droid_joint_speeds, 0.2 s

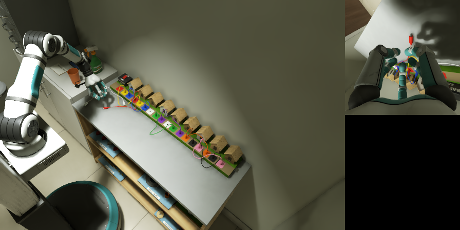R joints -36 57 84 -30 65 51, 546 214 100, -2 -56 -83, 100 5 -5, 27, tips 0 -22 147, 21 -6 147, 13 17 146, -13 18 146, -21 -7 147. Torso joints 774. Base. Camera 15 -776 1203, 51 39 -77, 66 -75 6

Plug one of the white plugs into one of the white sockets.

[0.45, 0.16, -0.42, 1.43, 0.45, -1.70, 0.83, 0.000, 0.000, 0.000, 0.000, 0.000, 0.000, 0.000, 0.000, 0.000, 0.000, 0.000, 0.000, 0.000, 0.000, 0.000, 0.000, 0.000, 0.000, 0.00]
